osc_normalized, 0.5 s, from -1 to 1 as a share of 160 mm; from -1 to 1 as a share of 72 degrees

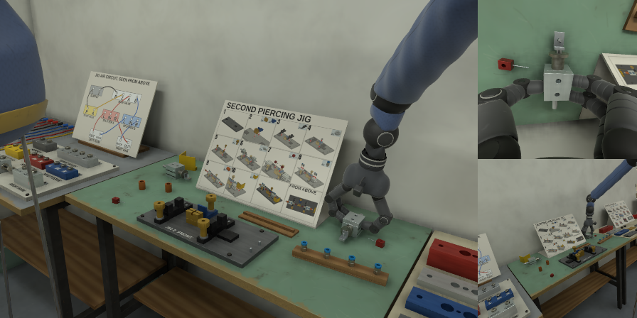R 647 -653 22, 15 12 -98, 32 93 16, 37, tips 0 -31 159, 15 28 159, -15 28 159. Base. Camera -317 -604 521, 91 25 -34, 27 -96 2

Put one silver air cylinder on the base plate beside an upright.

[-0.029, -0.002, 0.093, 0.007, -0.006, -0.007, 0.72, 0.000, 0.011, -0.001, 0.000, 0.000, 0.000, 0.000, 0.000, 0.000, 0.000, 0.000, 0.000]
